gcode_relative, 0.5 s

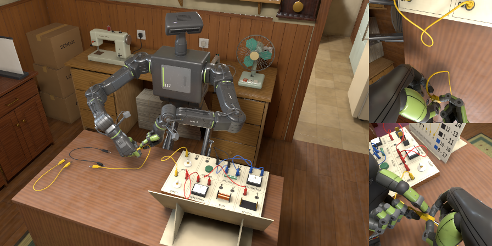R 482 -46 903, -63 24 -74, 67 66 -35, 1, tips 17 35 106, 18 56 108, 7 45 63, -10 43 56, -22 42 51. L 472 -26 926, 48 -71 -52, 63 -13 76, 12, tips 16 -28 124, 15 -66 125, 7 -44 74, -10 -40 66, -22 -39 60. Base. Camera 1437 487 1827, -78 -25 -58, -32 95 1

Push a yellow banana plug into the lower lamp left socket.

T1 G91 G1 X0.0 Y0.0 Z0.0 A0.0 B0.0 C0.0 S0.0
T2 G91 G1 X2.7 Y-4.5 Z-3.1 A0.1 B-0.2 C0.3 S7.8
T2 M100 (thumb) -1.2 -4.4 0.0
T2 M100 (index) 0.5 3.3 -0.1
